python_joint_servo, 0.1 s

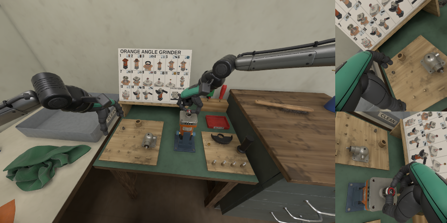R joints -45 141 52 104 114 -41 -4, 521 -91 210, -2 -12 -99, 58 81 -11, 8, tips 17 30 107, 18 62 108, 6 45 65, -10 42 58, -22 41 53. L joints 62 71 -47 130 61 -76 44, 468 214 203, 0 -1 -100, -98 18 0, 87, tips 15 4 124, 24 -97 125, 6 -98 125, -10 -40 66, -22 -39 60. Torso joints 229. Base. Head 0 31. Camera 153 0 520, 77 0 -64, 0 -100 0
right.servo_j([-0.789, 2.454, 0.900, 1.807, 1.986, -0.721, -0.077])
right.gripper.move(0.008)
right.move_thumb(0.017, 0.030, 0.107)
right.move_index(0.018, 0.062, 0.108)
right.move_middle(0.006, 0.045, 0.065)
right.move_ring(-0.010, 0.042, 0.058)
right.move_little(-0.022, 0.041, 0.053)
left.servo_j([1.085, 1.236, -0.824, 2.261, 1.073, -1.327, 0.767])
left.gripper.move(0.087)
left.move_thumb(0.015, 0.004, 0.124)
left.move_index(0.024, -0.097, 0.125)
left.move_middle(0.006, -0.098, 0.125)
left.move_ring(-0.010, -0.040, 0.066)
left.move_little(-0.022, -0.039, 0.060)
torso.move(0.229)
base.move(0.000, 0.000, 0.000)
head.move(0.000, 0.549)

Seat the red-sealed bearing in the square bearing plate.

right.servo_j([-0.797, 2.456, 0.894, 1.808, 1.978, -0.708, -0.072])
right.gripper.move(0.000)
right.move_thumb(0.017, 0.032, 0.105)
right.move_index(0.019, 0.057, 0.106)
right.move_middle(0.006, 0.044, 0.066)
right.move_little(-0.021, 0.041, 0.053)
left.move_ring(-0.010, -0.041, 0.065)
left.move_little(-0.021, -0.039, 0.060)
